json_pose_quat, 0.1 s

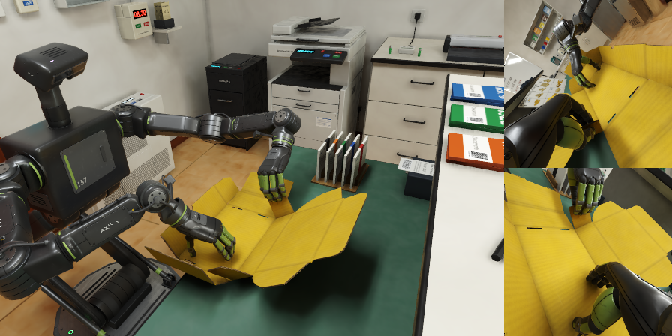R 553 -68 817, 1 1 -100, 86 51 1, 72, tips 14 3 124, 21 89 125, 4 90 125, -13 90 122, -28 92 108. L 636 149 865, 25 -23 -94, 19 96 -19, 0, tips 15 -42 123, 21 -55 124, 4 -56 125, -13 -57 121, -28 -55 109. Base. Camera 966 -601 1460, -40 76 -52, 90 44 -5
{"right": {"position": [0.553, -0.068, 0.817], "rotation": [0.002, 0.496, 0.868, 0.005], "gripper": 0.072, "thumb": [0.014, 0.003, 0.124], "index": [0.021, 0.089, 0.125], "middle": [0.004, 0.090, 0.125], "ring": [-0.013, 0.090, 0.122], "little": [-0.028, 0.092, 0.108]}, "left": {"position": [0.636, 0.149, 0.865], "rotation": [0.137, 0.080, 0.982, -0.107], "gripper": 0.000, "thumb": [0.015, -0.042, 0.123], "index": [0.021, -0.055, 0.124], "middle": [0.004, -0.056, 0.125], "ring": [-0.013, -0.057, 0.121], "little": [-0.028, -0.055, 0.109]}, "base": [0.000, 0.000, 0.000]}

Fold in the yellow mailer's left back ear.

{"right": {"position": [0.551, -0.069, 0.805], "rotation": [-0.002, 0.496, 0.868, 0.000], "gripper": 0.069, "thumb": [0.015, 0.005, 0.125], "middle": [0.004, 0.090, 0.126]}, "left": {"position": [0.629, 0.139, 0.863], "rotation": [0.137, 0.060, 0.987, -0.063], "thumb": [0.016, -0.050, 0.120], "index": [0.020, -0.051, 0.122], "middle": [0.005, -0.053, 0.124], "ring": [-0.012, -0.055, 0.122], "little": [-0.028, -0.054, 0.109]}}
